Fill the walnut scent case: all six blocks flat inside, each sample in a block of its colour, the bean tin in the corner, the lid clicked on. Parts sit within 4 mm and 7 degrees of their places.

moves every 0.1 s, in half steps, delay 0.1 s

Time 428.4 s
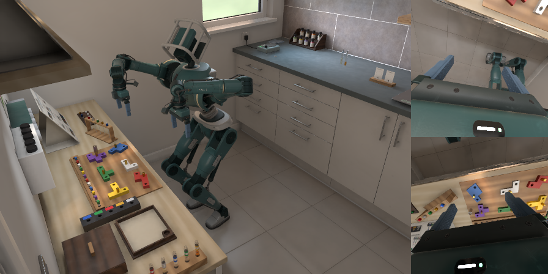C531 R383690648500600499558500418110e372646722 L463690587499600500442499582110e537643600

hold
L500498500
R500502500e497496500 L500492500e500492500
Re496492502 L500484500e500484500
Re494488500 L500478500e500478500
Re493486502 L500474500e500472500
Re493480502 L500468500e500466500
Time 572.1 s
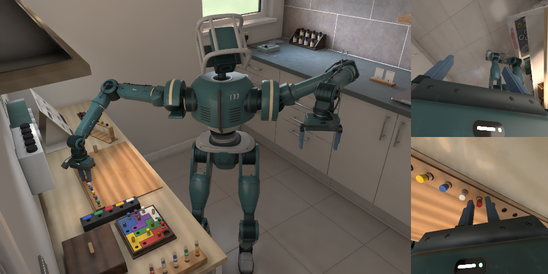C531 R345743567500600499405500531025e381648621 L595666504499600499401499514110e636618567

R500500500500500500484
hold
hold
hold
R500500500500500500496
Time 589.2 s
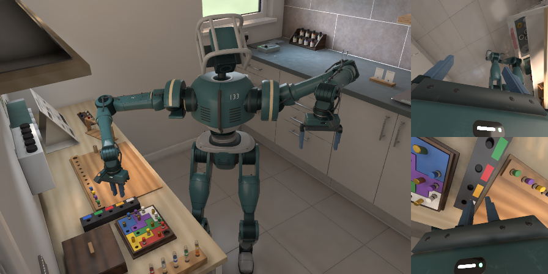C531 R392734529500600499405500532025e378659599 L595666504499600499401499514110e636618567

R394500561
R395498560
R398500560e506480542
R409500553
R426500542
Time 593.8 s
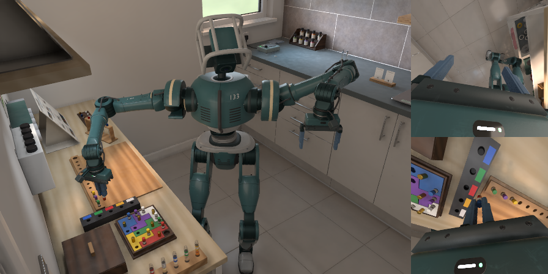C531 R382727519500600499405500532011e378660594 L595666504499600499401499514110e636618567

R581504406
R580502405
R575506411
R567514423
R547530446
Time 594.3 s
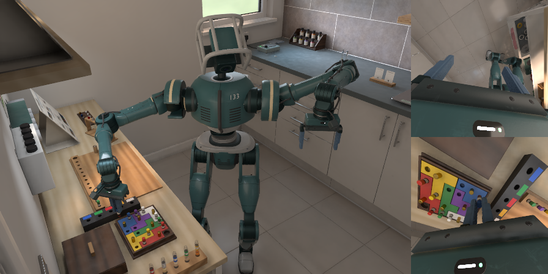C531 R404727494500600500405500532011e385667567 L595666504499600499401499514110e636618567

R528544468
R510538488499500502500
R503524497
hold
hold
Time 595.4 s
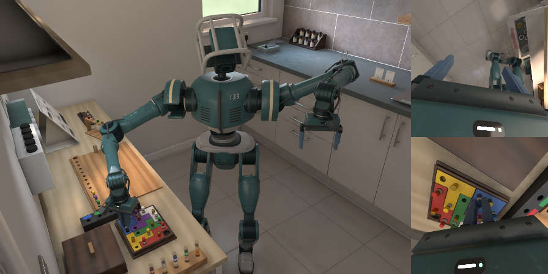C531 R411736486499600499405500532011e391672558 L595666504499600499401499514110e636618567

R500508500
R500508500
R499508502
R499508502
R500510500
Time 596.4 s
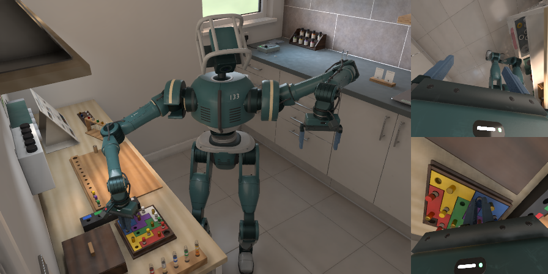C531 R410741486499600499405500532011e392674558 L595666504499600499401499514110e636618567

hold
R500500500500500500510
R500500500501500498509
hold
R501500498
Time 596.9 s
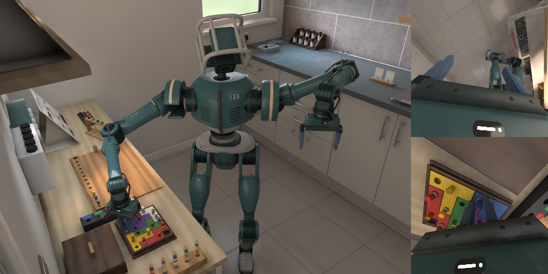C531 R410741486500600500405500532020e392674558 L595666504499600499401499514110e636618567

hold
R500500500
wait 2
R500492500
R500482500
R499468502
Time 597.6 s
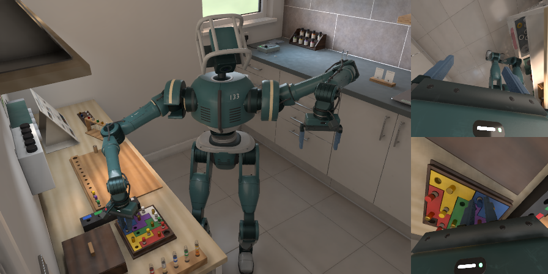C531 R411741486500600500405500532020e392674558 L595666504499600499401499514110e636618567

R493462508
R476472527
R458488548500500500505
R437498572
R422498586
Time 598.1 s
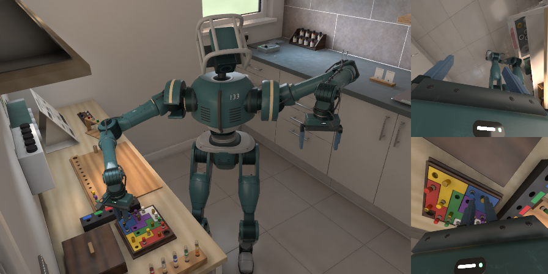C531 R406734491500600499405500532022e387670564 L595666504499600499401499514110e636618567

R417500595
R416500597
R416500597
R416500597
R415500595
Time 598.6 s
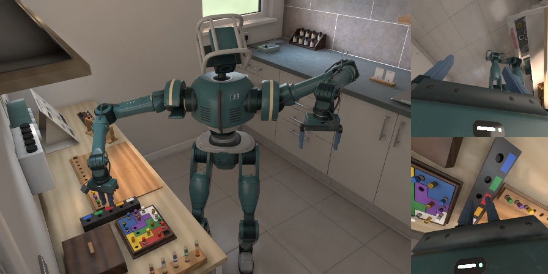C531 R384734516500600499405500532025e378663590 L595666504499600499401499514110e636618567

R416498594
R424498585
R438500571
R459502547
R479502524
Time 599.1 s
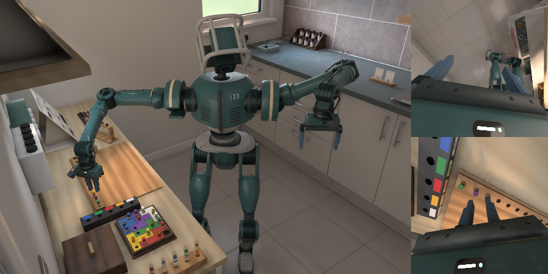C531 R363734539500600499405500532025e378653609 L595666504499600499401499514110e636618567

R492500509
hold
R500500500
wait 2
R500504500
R500508500
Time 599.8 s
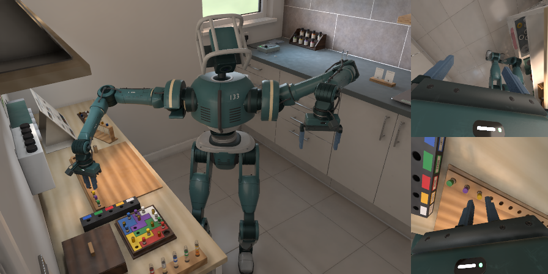C531 R360734543500600499405500532025e378651611 L595666504499600499401499514110e636618567

R500518500
R498528499
R500534500
R500534500
R500524500
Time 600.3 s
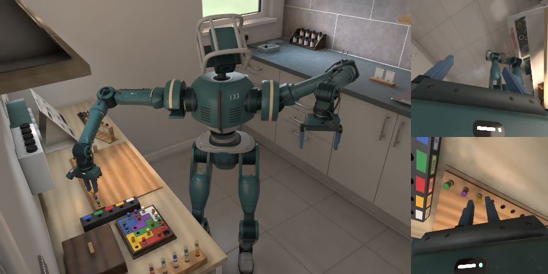C531 R360740543500600499405500532025e378653609 L595666504499600499401499514110e636618567

R500512500
hold
hold
R500500500500500500484
hold
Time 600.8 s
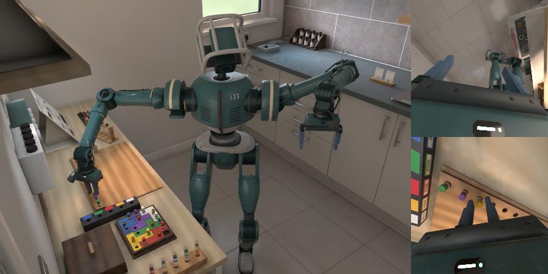C531 R360743543500600499405500532025e378654608 L595666504499600499401499514110e636618567

hold
hold
R500500500500500500496
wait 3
R500494500
R500484500
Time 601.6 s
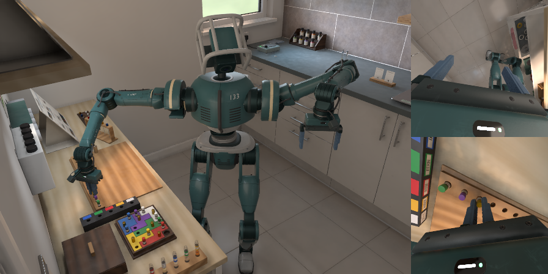C531 R360743543500600499405500532011e378654608 L595666504499600499401499514110e636618567

R501464498
R504448495
R512440484
R526444467
R547462443
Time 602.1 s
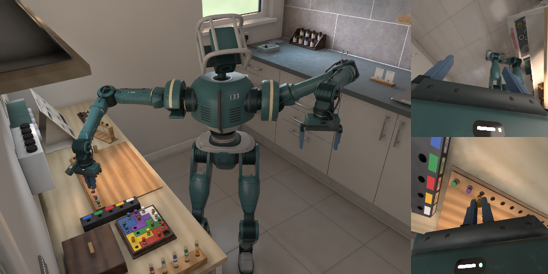C531 R362731540499600499405500532011e378651610 L595666504499600499401499514110e636618567

R564482420
R574494408
R578498404e501538416
R580500402e508534412
R578500401e516532402
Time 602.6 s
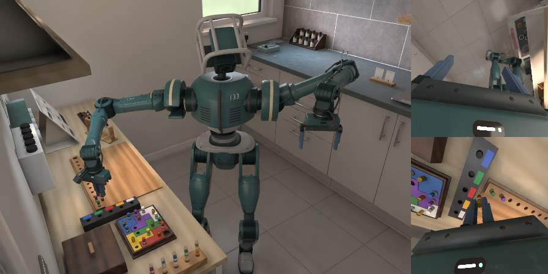C531 R380727518500600500405500532011e378660595 L595666504499600499401499514110e636618567

R580502402
R580500402
R580500402
R580500402
R580502402
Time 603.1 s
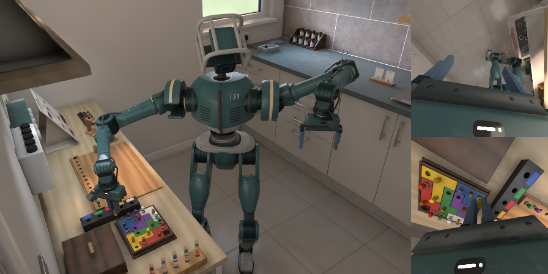C531 R400727494500600500405500532011e385668568 L595666504499600499401499514110e636618567

R578502404
R573506410
R564514420
R546530444
R526542467
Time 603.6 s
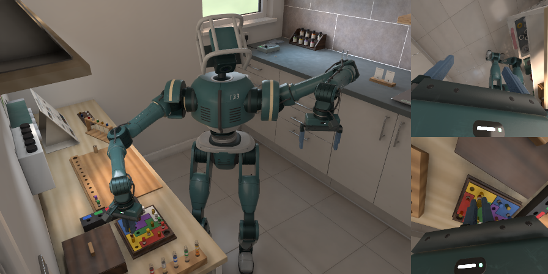C531 R420728470500600500405500532011e403671543 L595666504499600499401499514110e636618567

R510538485497500500500
R502524494
R500512500
hold
hold
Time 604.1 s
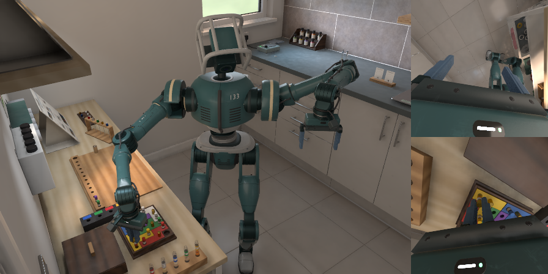C531 R424736465500600499405500532011e409674539 L595666504499600499401499514110e636618567

hold
R499502502
R500506503
R500508503
R500508500
R500508500
R500508500
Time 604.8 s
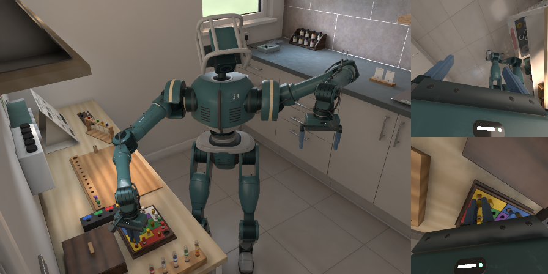C531 R424737466500600499405500532011e409675540 L595666504499600499401499514110e636618567

R500508500
R500510500
R500512500
R500512500
R500510500
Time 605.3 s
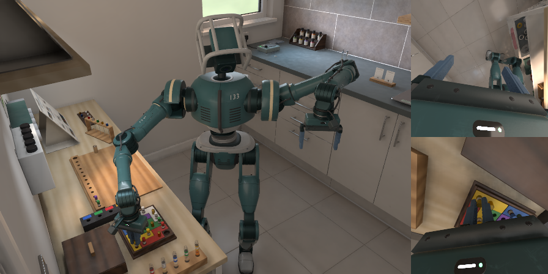C531 R424740466500600499405500532011e410676540 L595666504499600499401499514110e636618567

R500508500
R500506500
hold
hold
R500504500500500500510
R500504500500500500509
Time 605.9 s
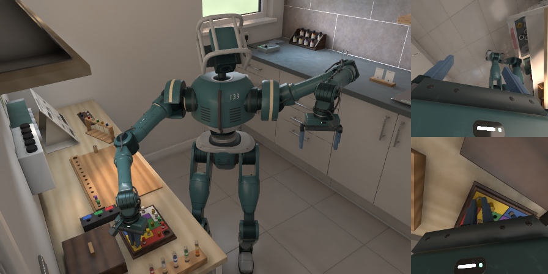C531 R424742466500600499405500532011e410676540 L595666504499600499401499514110e636618567

hold
hold
hold
R500498500
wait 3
R500492500
R500482500
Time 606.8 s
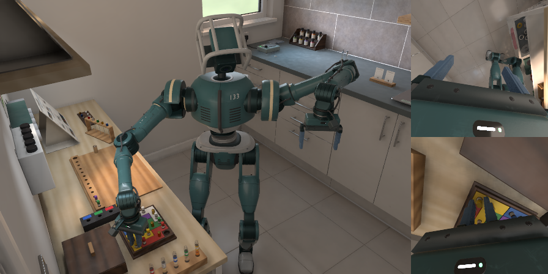C531 R424742466500600499405500532020e410676540 L595666504499600499401499514110e636618567

R497468503
R492462509
R479472527
R460486550500500500505
R437496572
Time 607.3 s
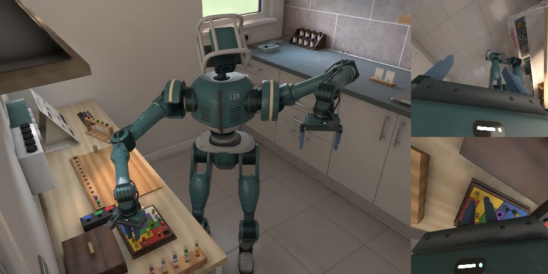C531 R423735467500600499405500532020e405673542 L595666504499600499401499514110e636618567

R425498589
R420500598
R419500599
R416500599503500500500
R416500599
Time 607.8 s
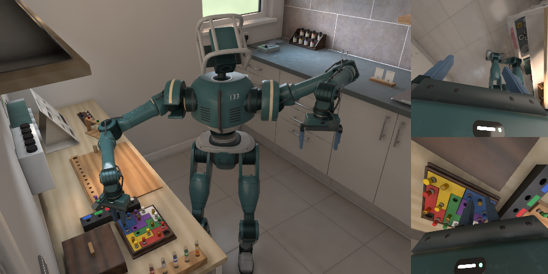C531 R404734489500600498405500532025e387671566 L595666504499600499401499514110e636618567

R418500598
R418500598
R418500598
R419500596
R427500587
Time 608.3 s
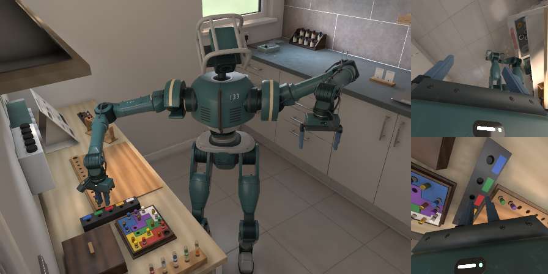C531 R379734518499600499405500532025e378662592 L595666504499600499401499514110e636618567

R439500574
R458500548
R479500524
R492502509
hold
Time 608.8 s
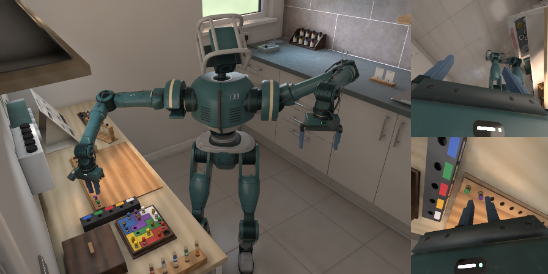C531 R366734534499600499405500532025e378655605 L595666504499600499401499514110e636618567

hold
hold
R500502500
R500508500
R500518500
R500528500
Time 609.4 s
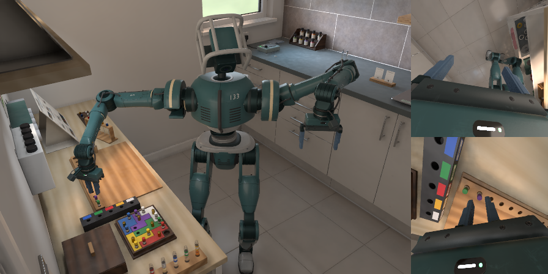C531 R365735535499600499405500532025e378655605 L595666504499600499401499514110e636618567

R500534500
R500532500
R499522502
R500512500
hold
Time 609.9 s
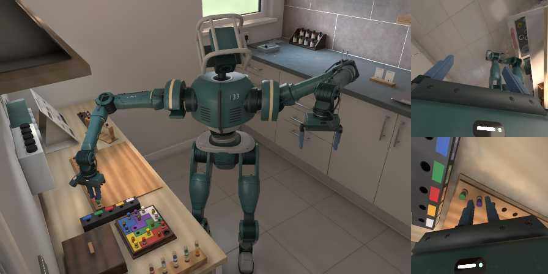C531 R365743535499600499405500532025e378657603 L595666504499600499401499514110e636618567

hold
R500500500500500500484
hold
hold
hold
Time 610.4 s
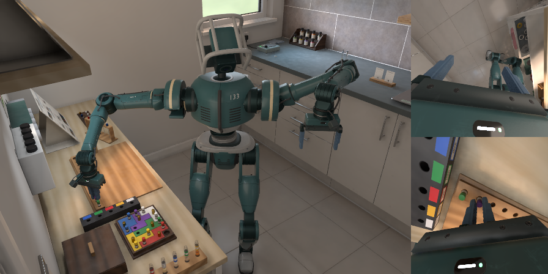C531 R365743535499600499405500532012e378657603 L595666504499600499401499514110e636618567

R500500500500500500496
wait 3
R500494500
R500486500
R501466498
R503450497
R512442489
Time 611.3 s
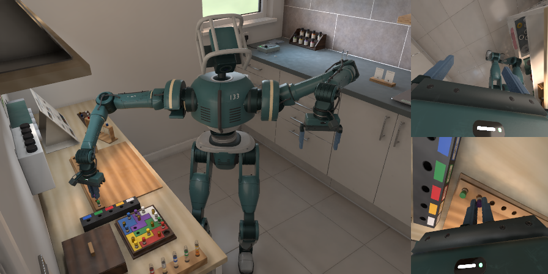C531 R365741535499600500405500532011e378656604 L595666504499600499401499514110e636618567

R528444477
R552460455
R572480438
R584494427
R591498423e506530423
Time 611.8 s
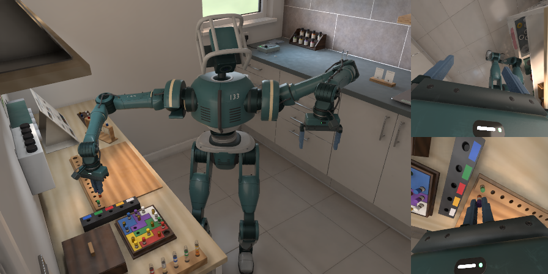C531 R376728526499600499405500532011e377658600 L595666504499600499401499514110e636618567

R592500421
R592500421
R594502423
R592502421498500499500
R584508427
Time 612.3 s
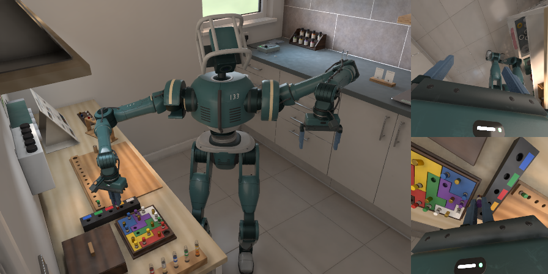C531 R401727505500600500405500532011e381666578 L595666504499600499401499514110e636618567

R572518438
R551532457
R529542475
R511536491
R504522498
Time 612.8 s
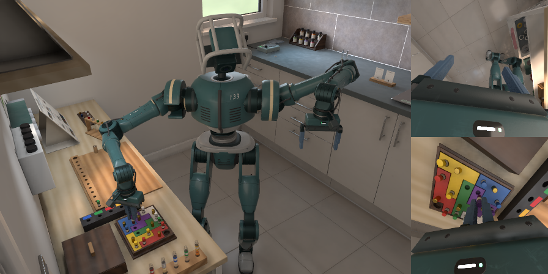C531 R417734491500600500405500532011e390673561 L595666504499600499401499514110e636618567

R500510500
hold
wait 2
R500500500
R498502499
R498506499
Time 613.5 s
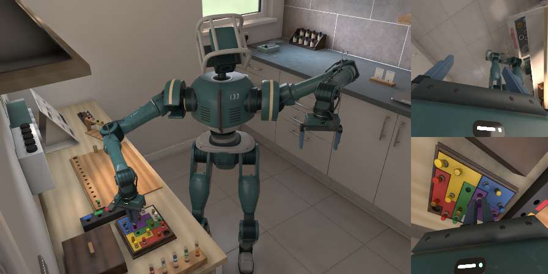C531 R418737490500600499405500532011e391674561 L595666504499600499401499514110e636618567

R498508499
R500508500
R500508500
R500508500
R500510500
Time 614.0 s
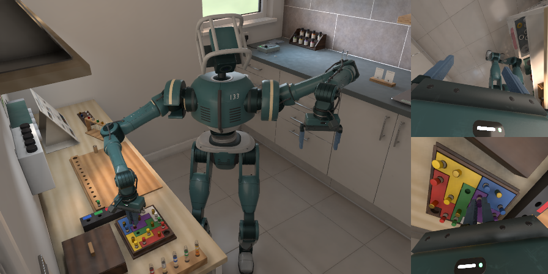C531 R417739490500600499405500532011e391675561 L595666504499600499401499514110e636618567

R500512500
R500510500
R500506500
R500506500
R500504500
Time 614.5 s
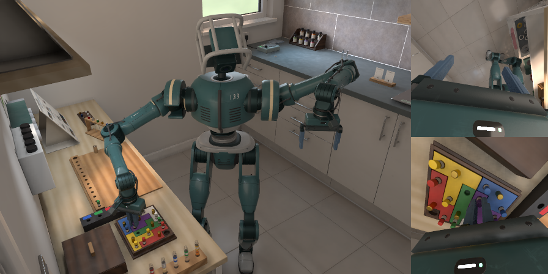C531 R417741490500600499405500532011e391676561 L595666504499600499401499514110e636618567

hold
hold
R500500500500500500510
R500500500500500500509
hold
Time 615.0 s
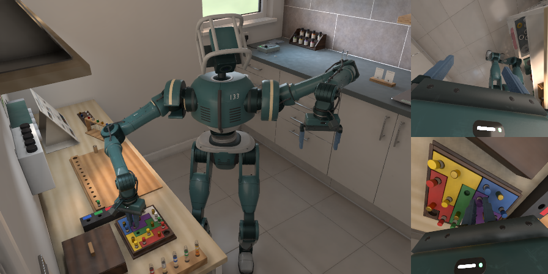C531 R417741490500600499405500532020e391676561 L595666504499600499401499514110e636618567

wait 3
R500492500
R499484502
R497470503
R493464505
R476472519
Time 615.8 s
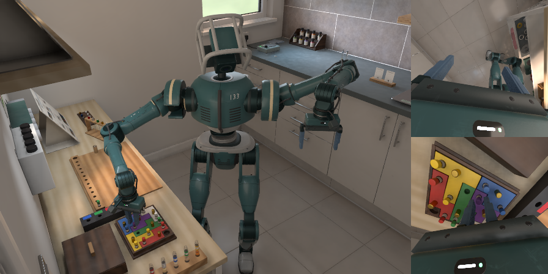C531 R417738490500600499405500532020e391675561 L595666504499600499401499514110e636618567

R454486534500500500505
R429496555
R413500567
R403500575
R402500576
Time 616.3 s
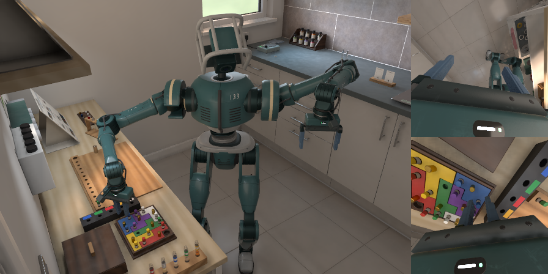C531 R403734501500600499405500532025e383670574 L595666504499600499401499514110e636618567

R401500578
R405500576
R414500568
R427500556
R453500536502500501500
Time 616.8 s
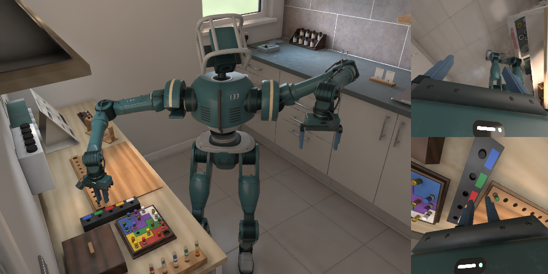C531 R379734520500600499405500532025e378661595 L595666504499600499401499514110e636618567

R477500517
R492502506
hold
hold
R500500500
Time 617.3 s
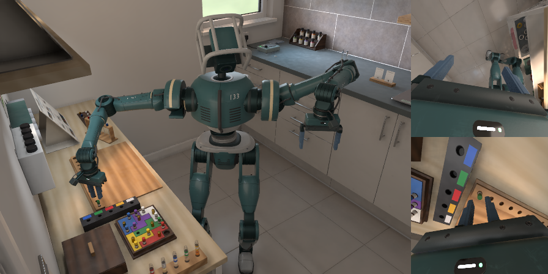C531 R370734526500600499405500532025e378659599 L595666504499600499401499514110e636618567

hold
R500502500
R500508500
R498518499
R498528499
R500532500
R499530502
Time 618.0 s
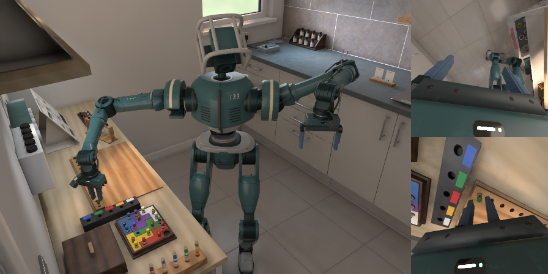C531 R370738526500600500405500532025e378660598 L595666504499600499401499514110e636618567

R499522502
R500512500
hold
hold
R500500500500500500484
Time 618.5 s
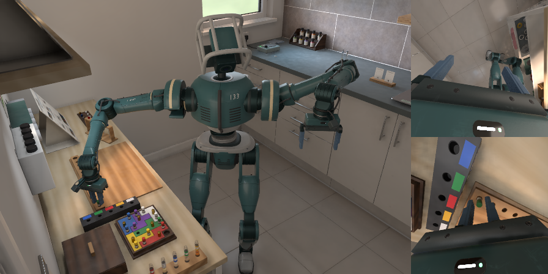C531 R370743526499600499405500532025e378661597 L595666504499600499401499514110e636618567

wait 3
R500500500500500500496
hold
hold
R500494500
R500486500
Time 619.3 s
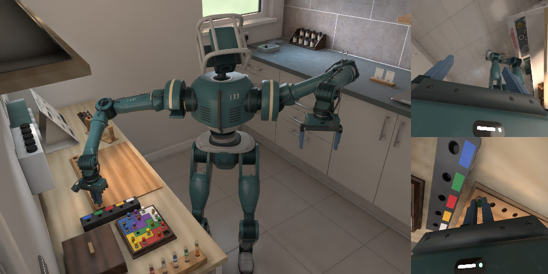C531 R370743526499600499405500532011e378661597 L595666504499600499401499514110e636618567

R501468498
R503450497
R510440488
R525442477
R551458457
